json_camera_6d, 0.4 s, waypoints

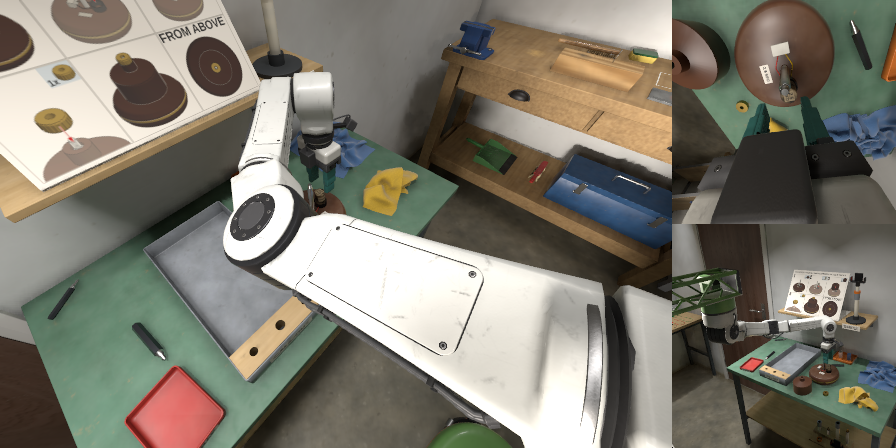R -38 -110 680, 1 60 80, -72 -55 42, 47. Base. Head -40 53. Camera 633, 0 -60 -80
{"arm": {"position": [-0.038, -0.110, 0.680], "rotation": [-0.693, 0.579, -0.430, -0.721, -0.550, 0.421], "gripper": 0.047}, "base": [0.000, 0.000, 0.000], "head": [-0.699, 0.931]}

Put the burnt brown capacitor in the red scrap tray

{"arm": {"position": [-0.044, -0.110, 0.689], "rotation": [-0.667, 0.598, -0.444, -0.745, -0.537, 0.397], "gripper": 0.047}, "base": [0.000, 0.000, 0.000], "head": [-0.698, 0.931]}
